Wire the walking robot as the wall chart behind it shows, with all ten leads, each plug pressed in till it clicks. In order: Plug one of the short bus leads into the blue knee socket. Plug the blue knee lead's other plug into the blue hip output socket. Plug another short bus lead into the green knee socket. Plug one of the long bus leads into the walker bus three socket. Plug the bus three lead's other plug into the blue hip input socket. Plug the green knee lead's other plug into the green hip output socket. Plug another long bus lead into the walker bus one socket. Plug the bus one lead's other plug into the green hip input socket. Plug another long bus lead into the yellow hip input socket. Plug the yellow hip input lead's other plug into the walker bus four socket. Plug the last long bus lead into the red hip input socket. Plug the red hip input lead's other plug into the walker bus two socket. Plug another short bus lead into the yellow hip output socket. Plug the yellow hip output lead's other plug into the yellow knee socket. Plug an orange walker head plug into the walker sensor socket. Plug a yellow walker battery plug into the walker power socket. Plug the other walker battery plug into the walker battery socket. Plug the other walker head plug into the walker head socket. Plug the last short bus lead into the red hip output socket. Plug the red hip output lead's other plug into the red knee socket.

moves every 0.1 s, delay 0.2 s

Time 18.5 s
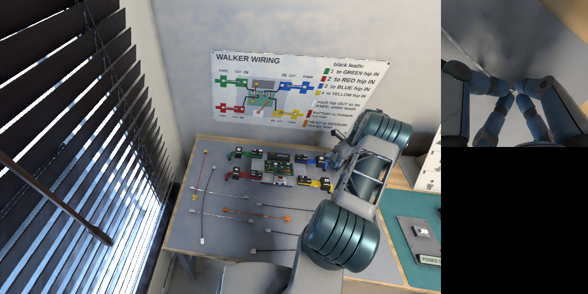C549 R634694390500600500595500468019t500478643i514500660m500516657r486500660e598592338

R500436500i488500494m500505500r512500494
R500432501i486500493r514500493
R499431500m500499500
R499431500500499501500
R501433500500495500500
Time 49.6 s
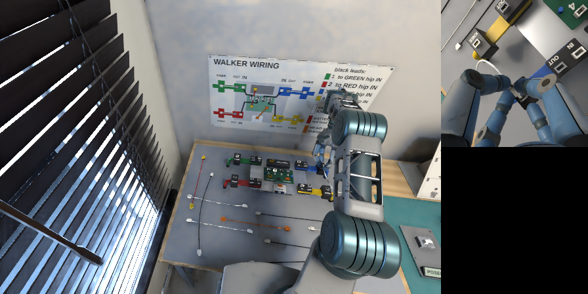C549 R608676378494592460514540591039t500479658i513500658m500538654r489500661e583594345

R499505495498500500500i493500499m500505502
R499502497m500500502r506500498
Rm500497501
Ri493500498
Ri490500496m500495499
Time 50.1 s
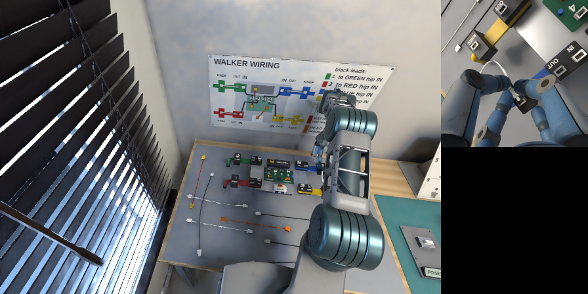C549 R607678377494591459514542590051t500479657i511500658m500550658r488500662e581594346

Ri488500494m500494499
Ri487500493m500492499
Rm500491499
Rm500490498
Rm500489498
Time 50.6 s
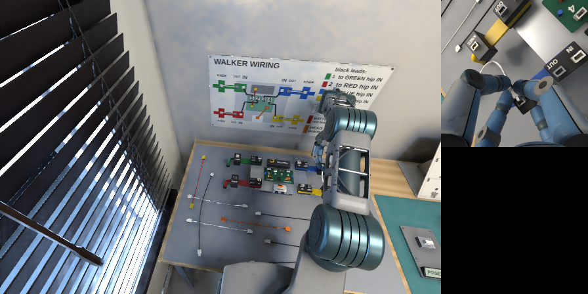C549 R607678377494591459514542590050t500479657i510500658m500548658r487500662e581594346

hold
hold
hold
R502500497500500501500e497493499
R503498494502500501500e497481495
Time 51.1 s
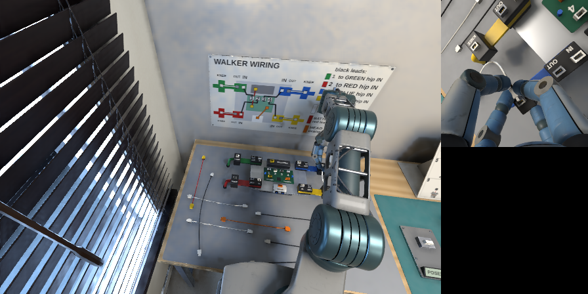C549 R607678377494591459514542590050t500479657i510500658m500548658r487500662e581594346

R503495492507500499500i497500498m500499500e495465484
R502492490513500498500i497500497m500498500e493456474
R499492490517501498500m500494499
R497493493517501498500m500488498
R498496498512500499500i492500495m500494499
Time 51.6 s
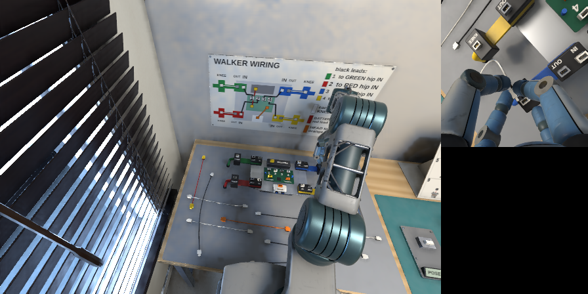C549 R607675375496596471514529595052t500479657i510500657m500551658r487500662e578577337

Ri489500494m500501500r507500498
hold
hold
hold
Rt500489499i498500500m500502500
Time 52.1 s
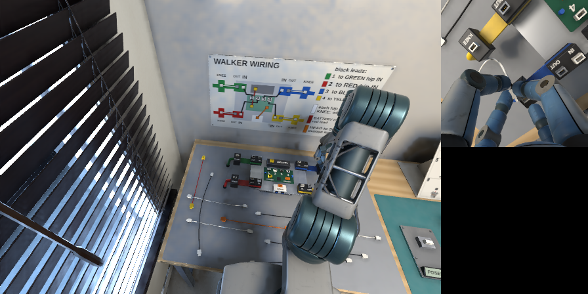C549 R607674374497599484515516598047t500479657i508500656m500545657r486500663e576572332

Rt500487501i498500501
Rt500486501i497500500
Rt500483501i493500498
Rt500484501i490500496r507500498
Rt500483500i488500494
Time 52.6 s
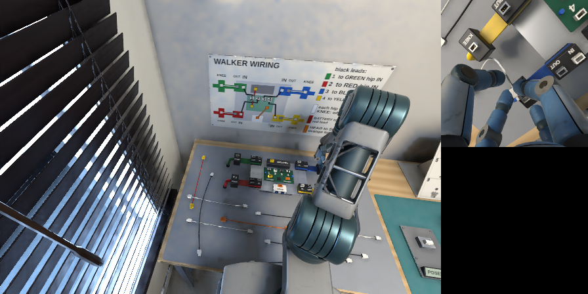C549 R607674374497599484515516598065t500463658i510500658m500547657r487500663e577572332

Rt500484499i490500494
hold
hold
hold
hold
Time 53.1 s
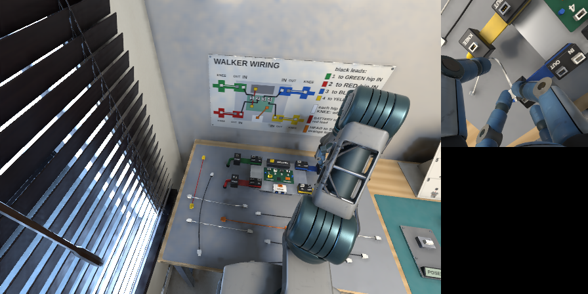C549 R607674374497599484515516598087t500441658i507500657m500547657r485500664e577572332

hold
hold
R507490498509500499500
R514480496516500498500
R521471492512500498500
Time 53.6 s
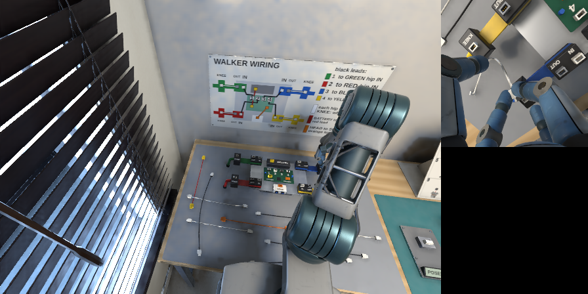C549 R607674374497599486514515598088t500440658i507500657m500547657r485500665e576570329

R526468492
R531467489
R535466483500501501500
R537466480
R537469480500500500500
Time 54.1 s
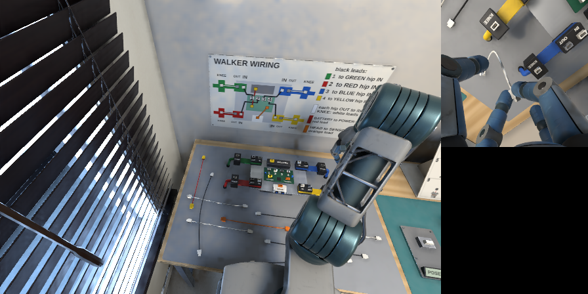C549 R622656369500600500515500599088t500440658i507500657m500547657r484500665e580563318

R535483482
R531501486
R520522496
R508536505
R502541512
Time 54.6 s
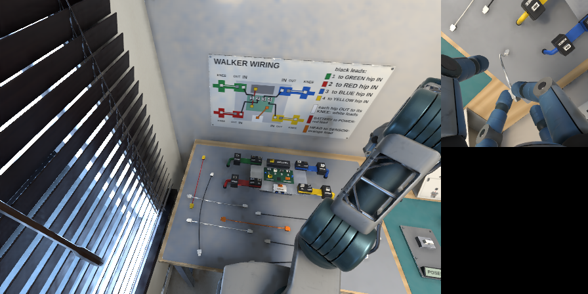C549 R638650361499600500515500599088t500440658i507500657m500547657r484500665e589564314

R501541516
R502540519
R502539520
R501538521
R501538521
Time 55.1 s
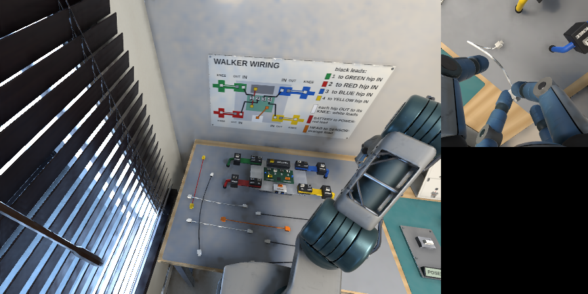C549 R640673369499600499515501599088t500440658i507500657m500547657r484500665e596574324

R502537520
R502534518
R502528513
R500523508
R500520505
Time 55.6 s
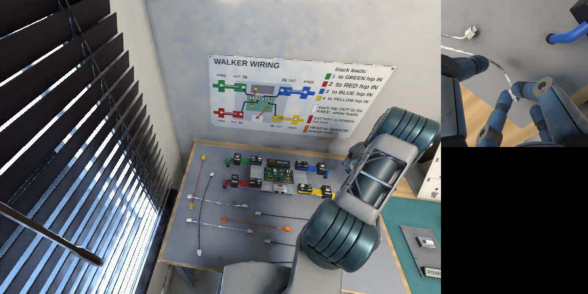C549 R641691378499600499515501599088t500440658i507500657m500547657r484500665e601589333

R500519504
R501512503
R500504501
Ri500500499
Ri500500498
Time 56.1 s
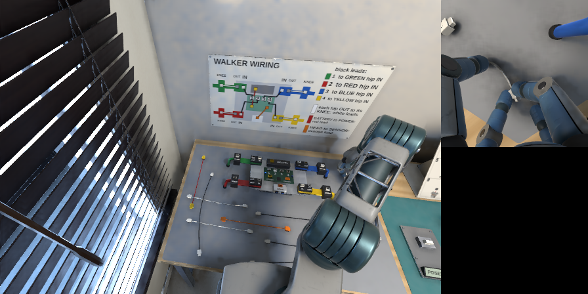C549 R642699381500600500515500599088t500440658i508500657m500547657r485500664e603594335

hold
Ri496500497
Ri493500496
R500500500500500500500i491500496
Ri491500497
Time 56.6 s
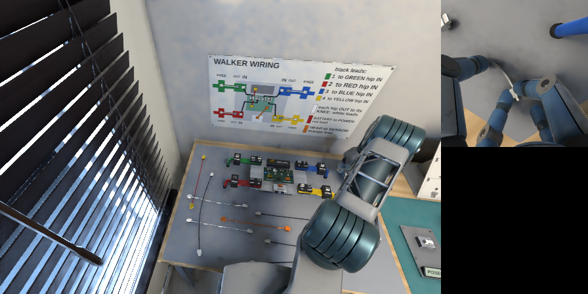C549 R642699380500600500515500599088t500440658i510500656m500547657r487500664e603594335

Ri493500498
Ri493500498
Ri492500497
Ri506500500r494500501
Ri506500500
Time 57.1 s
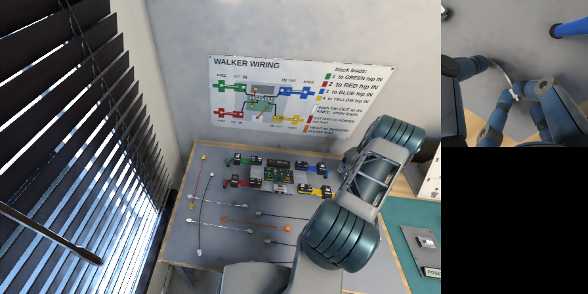C549 R642699380500600500515500599088t500440658i509500657m500547657r486500664e602594335

Ri506500500r494500501
Ri506500500r494500501
Ri506500500r494500501
Ri506500500r494500501
Ri506500499r494500500
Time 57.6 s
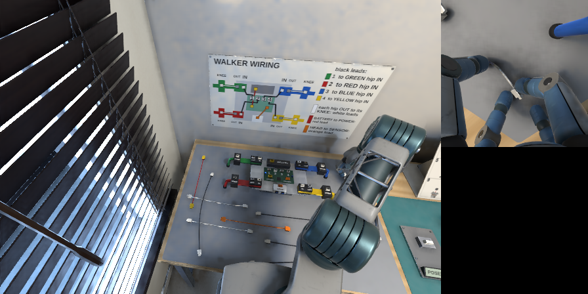C549 R642699380500600500515500599088t500440658i516500657m500547657r482500664e602594335

Ri507500500r494500500
Rr494500500
Rr494500500
Rr494500500
Rr494500500
